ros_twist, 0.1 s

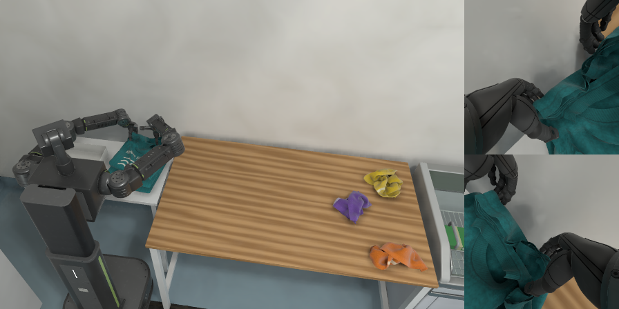R 637 -211 98, -19 -2 -98, 98 10 -19, 62, tips 12 2 104, 18 77 106, 3 76 105, -11 76 102, -23 78 91. L 651 -57 97, -19 2 -98, -98 9 19, 62, tips 13 -2 104, 18 -76 105, 3 -77 105, -10 -77 102, -23 -76 91. Base. Camera -909 -776 1651, 69 6 -72, 12 -99 3

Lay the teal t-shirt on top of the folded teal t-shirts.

right_twist: {linear: {x: 0.009, y: -0.006, z: 0.061}, angular: {x: 0.04, y: -0.15, z: 0.01}}
right_gripper: {position: 0.062}
right_thumb: {thumb_x: 0.000, thumb_y: 0.000, thumb_z: 0.000}
right_index: {index_x: 0.000, index_y: 0.000, index_z: 0.000}
right_middle: {middle_x: 0.000, middle_y: 0.000, middle_z: 0.000}
right_ring: {ring_x: 0.000, ring_y: 0.000, ring_z: 0.000}
right_little: {little_x: 0.000, little_y: 0.000, little_z: 0.000}
left_twist: {linear: {x: 0.004, y: 0.001, z: 0.057}, angular: {x: -0.04, y: -0.10, z: -0.01}}
left_gripper: {position: 0.062}
left_thumb: {thumb_x: 0.000, thumb_y: 0.000, thumb_z: 0.000}
left_index: {index_x: 0.000, index_y: 0.000, index_z: 0.000}
left_middle: {middle_x: 0.000, middle_y: 0.000, middle_z: 0.000}
left_ring: {ring_x: 0.000, ring_y: 0.000, ring_z: 0.000}
left_little: {little_x: 0.000, little_y: 0.000, little_z: 0.000}
cmd_vel: {linear: {x: 0.000, y: 0.000}, angular: {z: 0.00}}
